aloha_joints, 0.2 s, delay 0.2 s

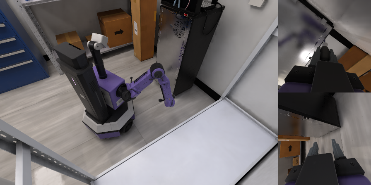R joints 145 25 -45 123 -100 76 57, 440 -445 294, 80 32 -50, -21 -64 -74, 47. L joints 34 21 99 74 -88 49 138, 587 3 110, 92 -38 -4, 33 85 -42, 29. Torso joints 97. Base. Camera -403 -727 1312, 51 41 -76, 60 -80 -3
[0.585, 0.374, 1.728, 1.286, -1.545, 0.857, 2.401, 0.31, 2.534, 0.434, -0.783, 2.148, -1.750, 1.324, 1.001, 0.50, 0.097, 0.000, 0.000, 0.000]

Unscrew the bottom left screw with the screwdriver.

[0.592, 0.378, 1.720, 1.282, -1.560, 0.850, 1.457, 0.21, 2.534, 0.434, -0.783, 2.148, -1.750, 1.324, 1.001, 0.50, 0.097, 0.000, 0.000, 0.000]
